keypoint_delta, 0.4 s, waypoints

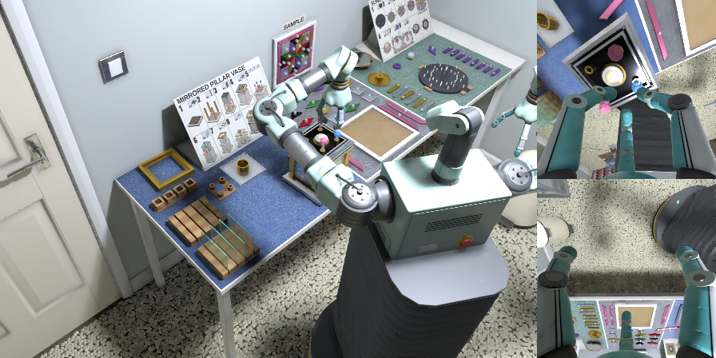R 831 1075 1206, 0 100 0, -98 0 -21, 142, tips 0 -82 147, 71 41 147, -71 41 147. L 224 1061 1262, -1 100 2, 70 -1 71, 34, tips 0 25 146, 22 -12 146, -22 -12 146. Base. Camera 1329, 0 73 68, 100 -1 0

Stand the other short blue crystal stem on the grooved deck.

R499499500499501500499501500t500500500m500500500 L346523470504501499496500494t500500500i499500500m500500500 B500500500
